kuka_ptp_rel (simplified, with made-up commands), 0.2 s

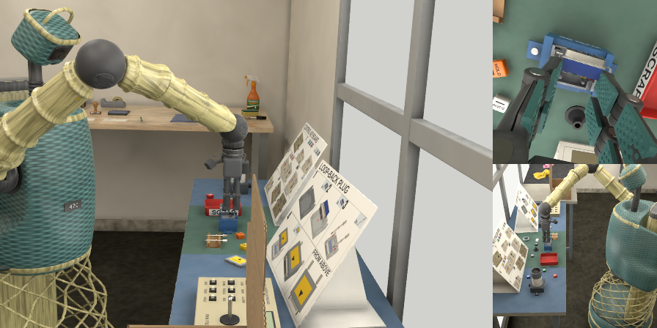R joints 130 -9 66 95 -46 -61 45, 530 334 83, -3 4 -100, -62 78 5, 36. Torso joints 447. Camera 1552 -1026 606, -57 79 -23, 81 59 3

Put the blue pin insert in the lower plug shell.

PTP_REL {A1 -0.12, A2 -0.47, A3 -0.67, A4 0.43, A5 -0.57, A6 0.90, A7 0.01}
GRIP(0.4)
